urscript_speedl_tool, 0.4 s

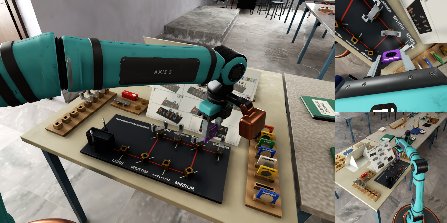R 156 431 472, 1 100 0, 78 0 63, 49. Base. Camera 580, 2 61 79, 100 -3 0

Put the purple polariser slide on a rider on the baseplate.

speedl(in_tool([0.206, -0.025, 0.003, 0.01, -0.01, -0.86]), a=5)
rq_move(164)
set_base([0.000, 0.000, 0.000])
